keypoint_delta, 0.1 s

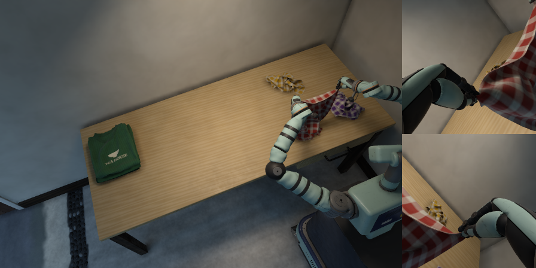R 621 1254 985, -14 95 29, -41 -32 86, 0, tips 10 39 105, 18 40 105, 3 42 107. L 374 1254 880, 1 96 27, -3 27 -96, 0, tips 11 -38 103, 19 -42 105, 4 -37 105. Base. Camera 2394, -8 86 50, 100 9 0

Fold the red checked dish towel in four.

R514463486491495513491493512t506532483i496480489m502486492 L499461482501497511501495510t506473485i496522488m501509494 B500500500
